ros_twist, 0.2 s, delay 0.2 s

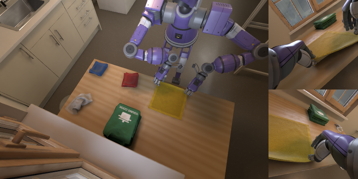R 383 -12 861, 10 5 -99, 88 -47 6, 31, tips 15 24 124, 21 69 125, 4 69 125, -13 70 122. L 389 190 850, 22 -14 -97, -95 21 -24, 0, tips 15 -41 124, 22 -51 126, 4 -46 125, -12 -47 122. Base. Camera 908 73 1816, -37 -24 -90, -39 92 -8

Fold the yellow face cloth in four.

right_twist: {linear: {x: -0.020, y: -0.007, z: 0.034}, angular: {x: -0.12, y: 0.13, z: 0.56}}
right_gripper: {position: 0.030}
right_thumb: {thumb_x: 0.000, thumb_y: 0.000, thumb_z: 0.000}
right_index: {index_x: 0.000, index_y: 0.000, index_z: 0.000}
right_middle: {middle_x: 0.000, middle_y: 0.000, middle_z: 0.000}
right_ring: {ring_x: 0.000, ring_y: 0.000, ring_z: 0.000}
left_twist: {linear: {x: 0.000, y: 0.000, z: 0.000}, angular: {x: 0.00, y: 0.00, z: 0.00}}
left_gripper: {position: 0.000}
left_thumb: {thumb_x: 0.000, thumb_y: 0.000, thumb_z: 0.000}
left_index: {index_x: 0.000, index_y: 0.000, index_z: 0.000}
left_middle: {middle_x: 0.000, middle_y: 0.000, middle_z: 0.000}
left_ring: {ring_x: 0.000, ring_y: 0.000, ring_z: 0.000}
cmd_vel: {linear: {x: 0.000, y: 0.000}, angular: {z: 0.00}}
